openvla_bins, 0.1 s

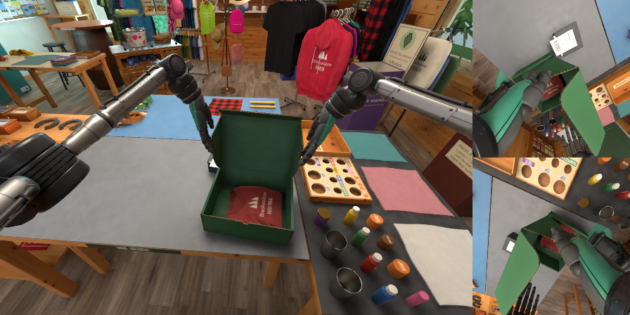R 154 -75 583, -86 7 51, 37 77 52, 30, tips 56 104 74, 27 144 97, 5 154 101, -18 145 98, -40 123 85. L -19 -101 607, 93 28 25, 38 -67 -64, 31, tips 55 -104 74, 28 -146 90, 4 -152 103, -18 -145 97, -40 -123 85. Base. Head 6 40. Camera 668, 0 -76 -65

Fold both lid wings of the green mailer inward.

127 128 128 126 126 125 81 128 128 128 128 128 128 128 128 128 128 128 128 128 128 128 129 128 128 126 129 129 82 128 128 128 128 128 128 128 128 128 128 128 128 128 128 128 128 128 128 128 128
